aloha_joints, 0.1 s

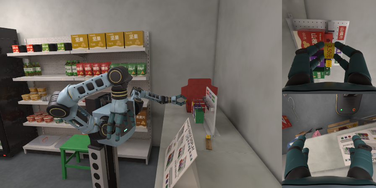R joints 19 138 11 97 -37 110 104, 302 -365 397, 0 0 -100, 0 100 0, 112, tips 19 -66 131, 19 66 131, -19 66 131, -19 -66 131. L joints 72 125 -99 89 -129 -34 46, 358 728 213, 97 23 1, -2 2 100, 22, tips 19 20 131, 19 -19 131, -19 -19 131, -19 19 131. Torso joints 638. Base. Camera 638 -891 701, -41 88 -25, 91 42 -4
[1.264, 2.179, -1.722, 1.554, -2.246, -0.593, 0.804, 0.20, 0.019, 0.020, 0.131, 0.019, -0.019, 0.131, -0.019, -0.019, 0.131, -0.019, 0.019, 0.131, 0.332, 2.405, 0.191, 1.700, -0.641, 1.926, 1.815, 1.00, 0.019, -0.066, 0.131, 0.019, 0.066, 0.131, -0.019, 0.066, 0.131, -0.019, -0.066, 0.131, 0.638, 0.000, 0.000, 0.000]

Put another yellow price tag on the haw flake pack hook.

[1.304, 2.091, -1.710, 1.486, -2.263, -0.548, 0.819, 0.06, 0.019, 0.007, 0.127, 0.019, 0.005, 0.120, -0.019, 0.004, 0.121, -0.019, -0.003, 0.122, 0.335, 2.402, 0.189, 1.705, -0.642, 1.923, 1.816, 1.00, 0.019, -0.066, 0.131, 0.019, 0.066, 0.131, -0.019, 0.066, 0.131, -0.019, -0.066, 0.131, 0.639, 0.000, 0.000, 0.000]
